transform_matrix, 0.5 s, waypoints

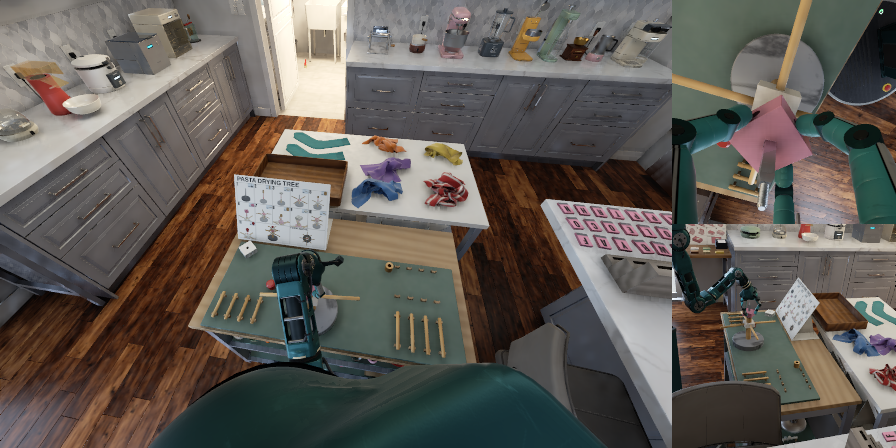R 410 -170 233, 0 0 -100, -63 77 0, 51, tips 0 -41 152, 18 11 152, -34 20 152. Base. Head -35 50. Camera 93 -44 935, 52 -37 -77, -57 -82 0
matrix: -0.773 -0.635 -0.003 0.410 -0.635 0.773 -0.001 -0.170 0.003 0.001 -1.000 0.233; gripper: 0.051; thumb: 0.000 -0.041 0.152; index: 0.018 0.011 0.152; middle: -0.034 0.020 0.152
base: 0.000 0.000 0.000
head: -0.612 0.875

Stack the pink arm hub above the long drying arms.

matrix: -0.773 -0.635 0.000 0.410 -0.635 0.773 -0.003 -0.170 0.002 -0.002 -1.000 0.216; gripper: 0.036; thumb: 0.000 -0.032 0.150; index: 0.014 0.007 0.150; middle: -0.024 0.009 0.149
base: 0.000 0.000 -0.001
